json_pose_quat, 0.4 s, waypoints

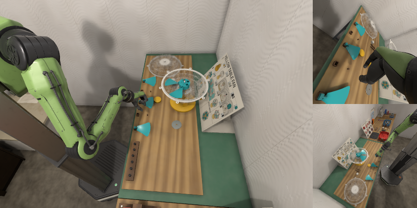R 328 -313 131, -1 -39 -92, 98 15 -8, 15, tips 15 26 124, 16 68 125, 7 44 74, -10 40 66. Base. Camera -92 -714 887, 50 36 -79, 51 -86 -7
{"arm": {"position": [0.328, -0.313, 0.131], "rotation": [0.122, 0.631, 0.750, -0.156], "gripper": 0.015, "thumb": [0.015, 0.026, 0.124], "index": [0.016, 0.068, 0.125], "middle": [0.007, 0.044, 0.074], "ring": [-0.010, 0.040, 0.066]}, "base": [0.000, 0.000, 0.000]}

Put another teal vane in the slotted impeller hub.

{"arm": {"position": [0.226, -0.301, 0.063], "rotation": [0.144, 0.530, 0.827, -0.117], "thumb": [0.016, 0.025, 0.124]}}
